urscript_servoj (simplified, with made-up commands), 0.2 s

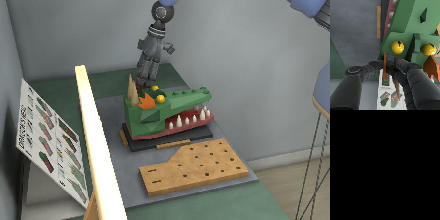R joints 123 42 -117 113 -66 2 62, 800 -210 195, 34 6 -94, -15 99 1, 0, tips 0 -13 176, 15 10 178, -15 10 178. Torso joints 634. Base. Camera 870 1090 809, -10 -87 -49, -99 13 -3
servoj([2.1414, 0.7259, -2.0458, 1.9767, -1.1545, 0.0407, 1.0761])
rq_move(254)
set_thumb([0.000, -0.013, 0.176])
set_index([0.015, 0.010, 0.178])
set_middle([-0.015, 0.010, 0.178])
set_torso([0.634])
set_base([0.000, 0.000, 0.0000])

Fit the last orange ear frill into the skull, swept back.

servoj([2.1400, 0.7254, -2.0466, 1.9761, -1.1535, 0.0387, 1.0757])
rq_move(251)
set_thumb([0.000, -0.015, 0.176])
set_index([0.015, 0.012, 0.178])
set_middle([-0.015, 0.012, 0.178])
set_base([0.000, 0.000, -0.0001])
